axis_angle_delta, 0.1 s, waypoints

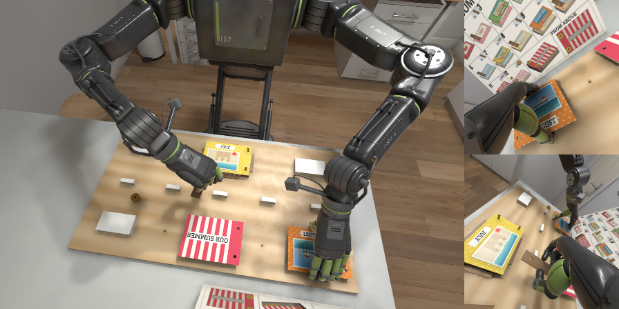R 514 -44 84, -1 0 -100, 16 99 -1, 10, tips 17 29 107, 18 64 108, 6 45 63, -10 42 56, -22 42 51. L 631 250 28, -2 -1 -100, -100 -4 2, 96, tips 10 2 125, 22 -116 120, 5 -113 125, -14 -116 119, -28 -112 96. Base. Camera 777 59 636, -54 -6 -84, -14 99 2

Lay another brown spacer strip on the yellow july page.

right position: -5.4 4.7 -0.1; rotation: 0.09 0.33 0.94 4.6; gripper: 0.0; thumb: 0.0 0.6 -0.3; index: 0.1 -0.7 -0.3; middle: 0.0 0.0 0.0; ring: 0.0 0.1 0.0; little: 0.1 0.0 0.0
left position: 0.0 0.0 0.0; rotation: -0.50 0.53 -0.69 0.7; gripper: 8.7; thumb: 0.0 -0.9 0.1; index: -0.1 0.4 0.2; middle: 0.0 0.3 0.1; ring: 0.0 0.2 0.0; little: 0.0 0.0 -0.1
base: 0.0 0.0 0.0
